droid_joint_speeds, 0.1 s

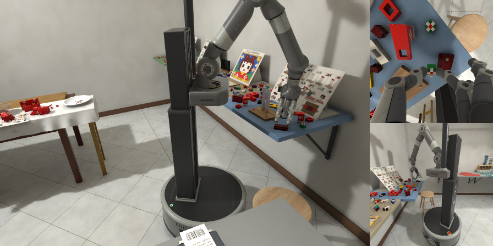R joints 2 28 5 123 -12 40 100, 478 25 853, -9 2 -100, -29 -96 0, 17, tips 0 -21 175, 30 95 176, 0 19 177, -30 102 173. Torso joints 745. Base. Camera 182 -1232 1427, -19 87 -45, 98 18 -7

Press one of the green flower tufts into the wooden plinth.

[-0.17, -0.40, 0.04, 0.53, 0.41, -0.26, 1.34, 0.99, 0.000, 0.000, 0.000, 0.000, 0.000, 0.000, 0.000, 0.000, 0.000, 0.000, 0.000, 0.000, 0.000, 0.000, 0.000, 0.00]
